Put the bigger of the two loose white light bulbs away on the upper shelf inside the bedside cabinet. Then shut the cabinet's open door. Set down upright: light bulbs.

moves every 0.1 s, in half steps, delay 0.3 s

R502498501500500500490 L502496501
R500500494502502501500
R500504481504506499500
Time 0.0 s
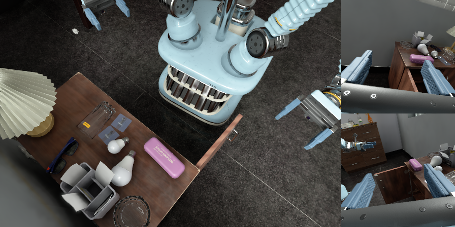C563 R458627396559507419419501441094e481579478 L584638307420510441441496580094e617577398

R500510464507512498500 L499498502
R502518448511518498500
R502526430516524497500
R503530416520528497500
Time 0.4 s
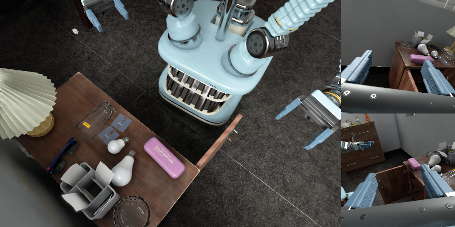C563 R457628393556509418417502444084e481579477 L584638307420510441441496580094e617577398

R503532410522530497500
R502534407522532497500
R504534406522532497500
R507534405524532498500
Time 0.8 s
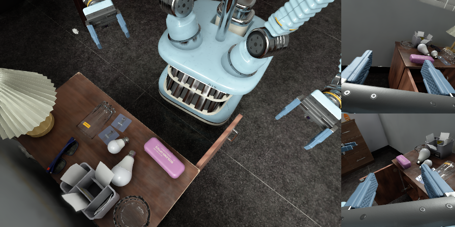C563 R458634378543518411410510459084e481579476 L584638307420510441441496580094e617577398

R509534405525530501500
R509532405525530501500
R509532403525530503500
R511532404525530503500
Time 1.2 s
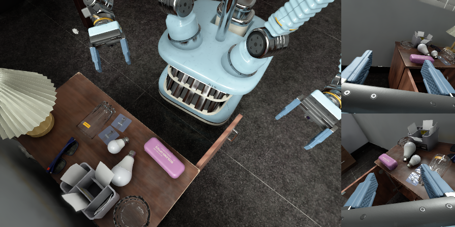C563 R459642358524532408403516481084e478579472 L584638307420510441441496580094e617577398

R516532404526528503500
R516530402526528503500e460528411
R516526402526528505500e459538402
R516526402528528504500
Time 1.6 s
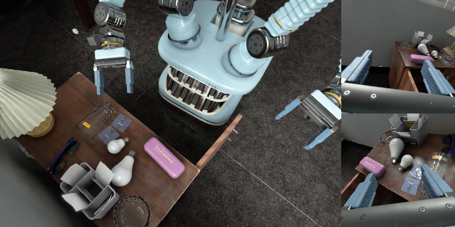C563 R461649338505548413401517503084e472581460 L584638307420510441441496580094e617577398

R522524404528526506500
R521526406528524506500
R522522415526522505500
R520518426522518504500
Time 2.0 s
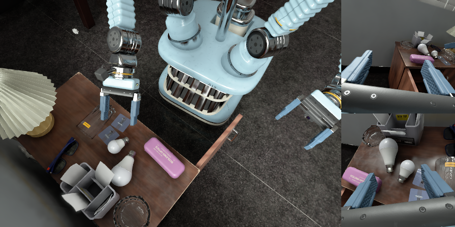C563 R464656318488564424404511525084e465588440 L584638307420510441441496580094e617577398

R516512444516514504500
R510508461511508504500
R506502479505504504500
hold
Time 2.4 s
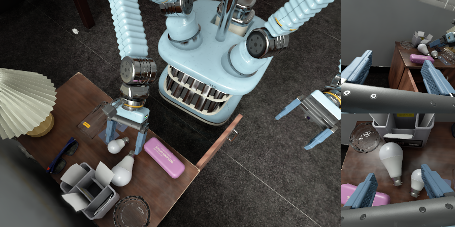C563 R469661301477576439408503539084e468598416 L584638307420510441441496580094e617577398

hold
R499496502
hold
hold
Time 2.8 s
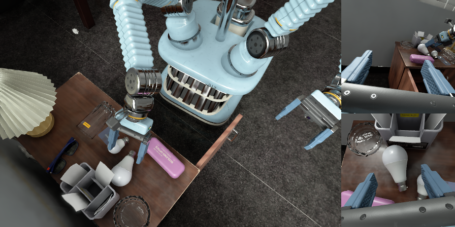C563 R470662297474578443409500542084e471602408 L584638307420510441441496580094e617577398

hold
R499494502
R499492504
hold
R499496502
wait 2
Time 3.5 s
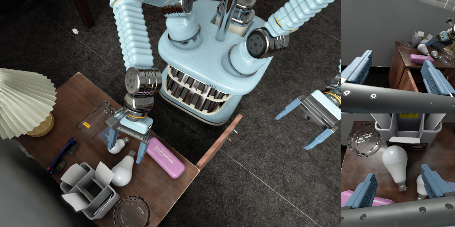C563 R470661298474578443409500542084e471602409 L584638307420510441441496580094e617577398

R498506495500502500500
R495516485
R492530476500502500500
R490538469500502500500
R489540466
R489536466498502499500
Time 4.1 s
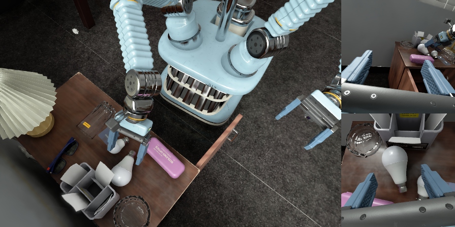C563 R469663296473578443409500542084e471603407 L584638307420510441441496580094e617577398

R486532467
R488530468
R490524475500500500500
R493516483500500500476
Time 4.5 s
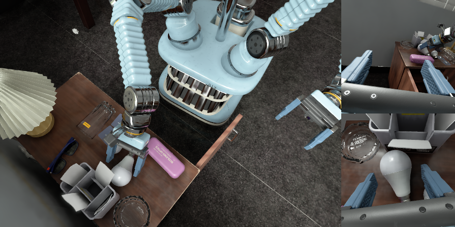C563 R467672289473578444410500544084e472611400 L584638307420510441441496580094e617577398

R495506490
hold
hold
hold
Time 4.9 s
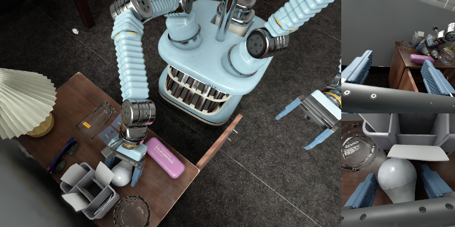C563 R465677284473578444410500544076e473617395 L584638307420510441441496580094e617577398

R503486510
R506472519
R512454532
R518444545
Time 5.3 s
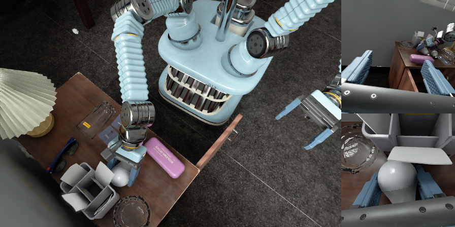C563 R465678283473578444410500544064e473618395 L584638307420510441441496580094e617577398

R531438556494494504500
R543440558490488509500
R553456549484482514500
R559470538481478517500
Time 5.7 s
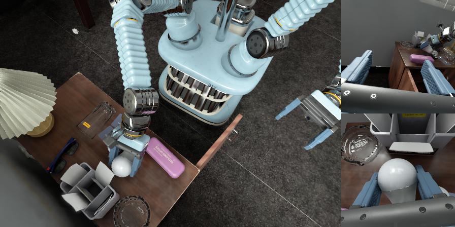C563 R468669290472577443410500544064e472610400 L584638307420510441441496580094e617577398

R561480532479476518500
R563480531479476516500
R563482531479476518500
R563482531477474517500
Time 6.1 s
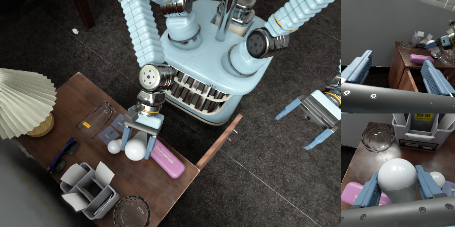C563 R479661299473567431405495531064e474597412 L584638307420510441441496580094e617577398

R563484531477474517500
R563486531477474515500
R561492531476476515500
R557502531474476512500
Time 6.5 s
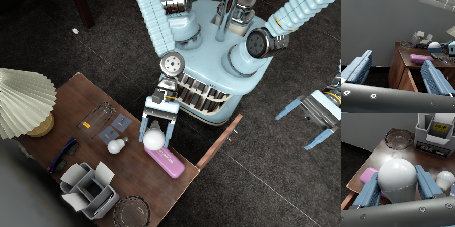C563 R492658305479552417402486516064e477591419 L584638307420510441441496580094e617577398

R553516530471476509500
R547528530468476506500
R539542529468478499500
R530556528469480493500
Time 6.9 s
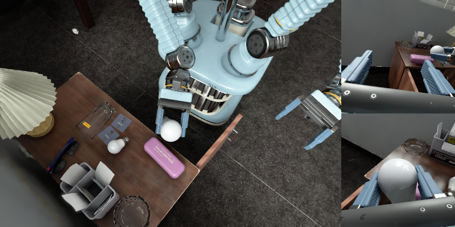C563 R504658312490535407402478502064e475590422 L584638307420510441441496580094e617577398

R519572524468482488500
R509586522467484484500
R498592518470488478500
R492592516472492477500
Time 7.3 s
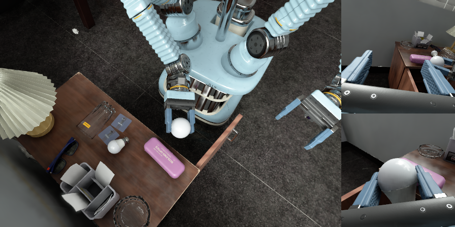C563 R512668318505514401402479493064e467600413 L584638307420510441441496580094e617577398

R487586512478494479500e470626459
R488572510483494481500
R489548507490496488500
R492532504493498491500
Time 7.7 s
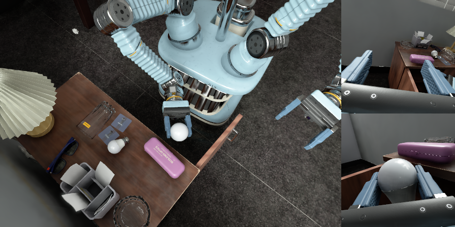C563 R511687321512493401401492488064e456627400 L584638307420510441441496580094e617577398

R496512501
hold
hold
hold
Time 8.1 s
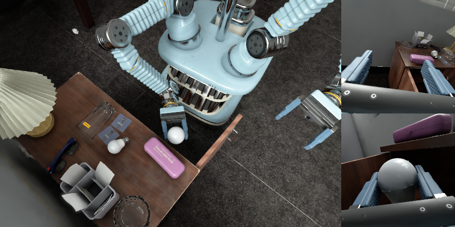C563 R509697322514484402401500486064e453644397 L584638307420510441441496580094e617577398

R490500492496504499500
R478502484492508497500
R461506471489516496500
R452508463485520495500e507544488
R444512456483524494500
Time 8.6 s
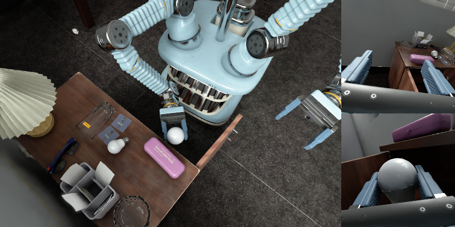C563 R509697321513483402401500487064e453645396 L584638307420510441441496580094e617577398

R439512452481526493500
R437510450481524493500
R442504447483522494500
R446502449488518493500
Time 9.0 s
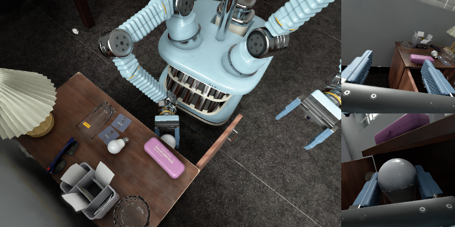C563 R499700314500474404400503499064e454654394 L584638307420510441441496580094e617576398

R453500453491514495500
R463502461e514514490
R473506469498504499500e511510493
R483508481
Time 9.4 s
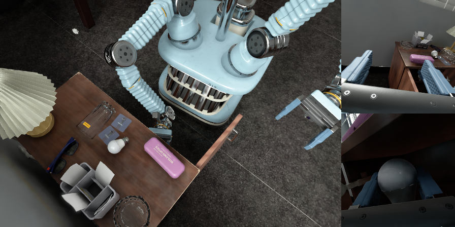C563 R487702303484463409401508514064e456665393 L584638307420510441441496580094e617576398

R493510491
R498510499
R500508500
R499504502
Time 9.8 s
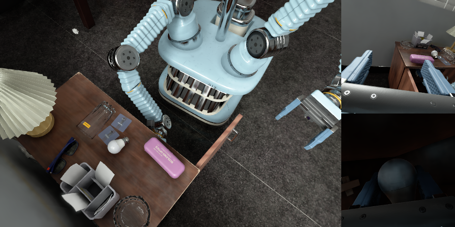C563 R481703297480461410402510518064e458668391 L584638307420510441441496580094e617577398

hold
hold
R502504501502500501520
hold
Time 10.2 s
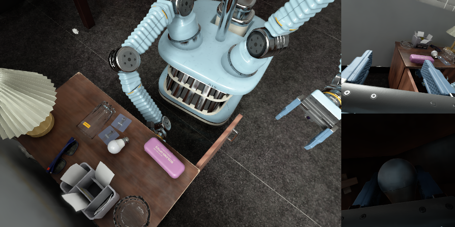C563 R481705296480460410402510518064e459669391 L584638307420510441441496580094e617577398

hold
R499494502
R499494508501500498500
R502492518503500499500
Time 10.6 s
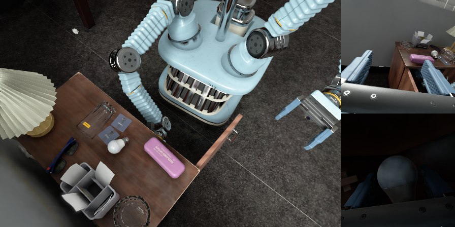C563 R481706296480461410402509518084e459670391 L584638307420510441441496580094e617577398

R507492532504500499500
R513492547509500499500
R517492559511500498500
R523490566515500495500
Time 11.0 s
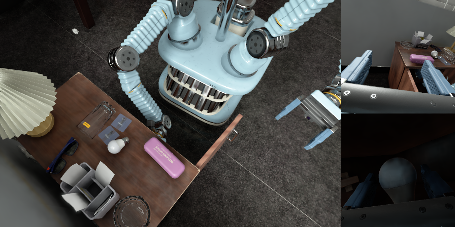C563 R482705299480462410402510518084e458669392 L584638307420510441441496580094e617577398

R525492566518500496500e480462514
R524492558518500496500
R522492546516500497500
R516494533511500498500
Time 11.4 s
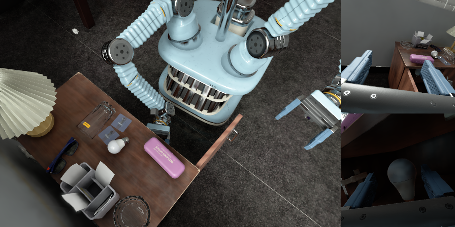C563 R486704311479472406402510519084e453663395 L584638307420510441441496580094e617577398

R510494520507500498500
R505496510
hold
hold
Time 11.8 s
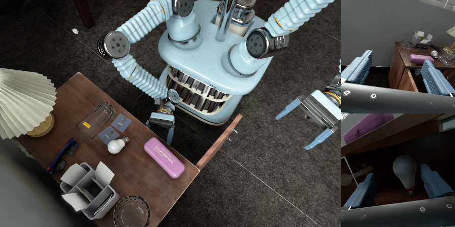C563 R489704319479482404402510520084e450657397 L584638307420510441441496580094e617577398

hold
hold
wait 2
R506498502505498498500 L494510504501504496460
R509498503510498497500 L485528505505508493460
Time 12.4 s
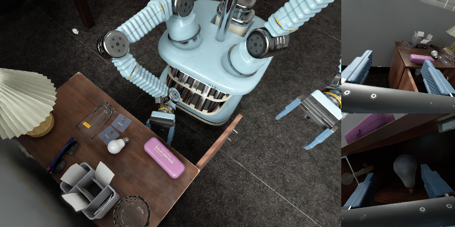C563 R490704320478483404403510520084e450657398 L584638307420510441441496580094e617577398

R515498505517496495500 L476552508507514488460
R520500509524496494500 L466572511510520484460
R522496514531494490500 L459590513511526481460
R520494520534494489500 L455602513513528477460
R516488527536492489500e490428526 L455608513514528473469
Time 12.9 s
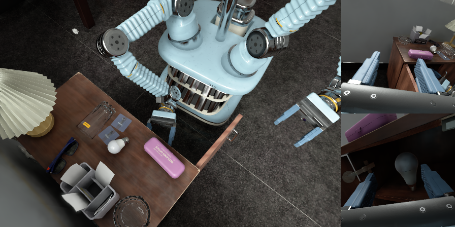C563 R491704320480489403402511519084e449655398 L581644308417515446445497583060e618578395

R507484532537492492500 L454608511514528473500
R498476540536492494500 L454604509515526471500
R485470548536494494500 L452596510513526471500
R469458557537496496500 L451582512512524472500
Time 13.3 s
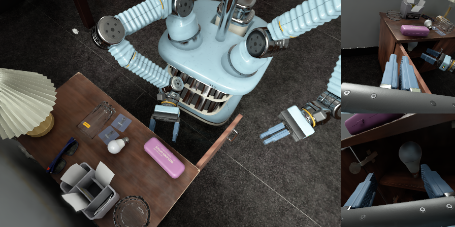C563 R496703324484514402403513518084e447644402 L572665310412533464461496592002e622583381

R454450564537496496500 L452566517513520477500
R443444569532496499500 L453548524508514484500
R434440570527496501500 L457532531504508489500
R429440566522498504500 L458520534
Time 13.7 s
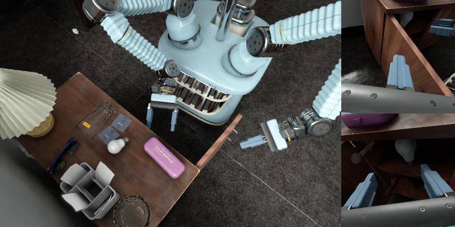C563 R493698334489539409402512517084e445623415 L563686312416552485478493597000e622590366

R424438564520498503500 L455512537498500499500
R424440562518498504500 L446506542497498501500
R426442558515498505500 L439500546496496501500
R434450553513498505500 L431496543496496501500
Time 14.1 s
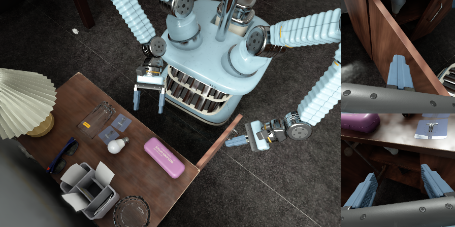C563 R481687348491556418402509517084e451598442 L553694318420559493485491598000e620592361

R444458544511498504500 L427496537495496502500
R461468533509500503500 L421496529495496502500
R473478522506500502500 L420498522495496502500
R487488512 L419498513496496501500
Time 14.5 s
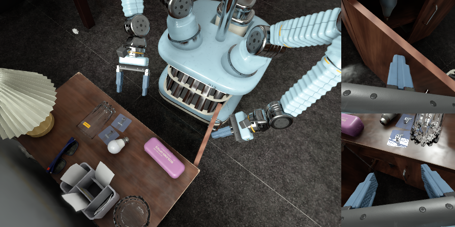C563 R466676359491565425401504516084e468583463 L541695326419558490482493598000e618592360

L420496505496496501500
R499498502500500500500 L422496497495498502500e451512472
R499498502 L427496491495496502500e450514473
L433496484495496502500
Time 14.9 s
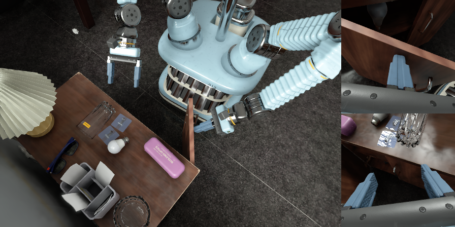C563 R460671364490568428401502516084e475580468 L525695331419557486480496598000e611593355

L440496483496496501500
L448496479496498501500
L454496479496498501500
L461496478
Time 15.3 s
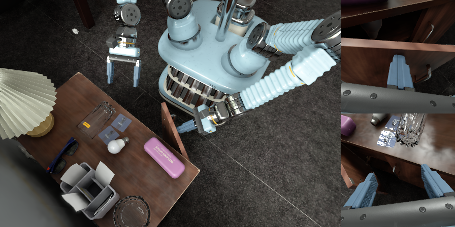C563 R460671364490568428401502516084e475580468 L509695330419556483478499598000e601596350

L465496479497498501500
L471496481497498501500
L476496485497498501500
L479496486497498501500
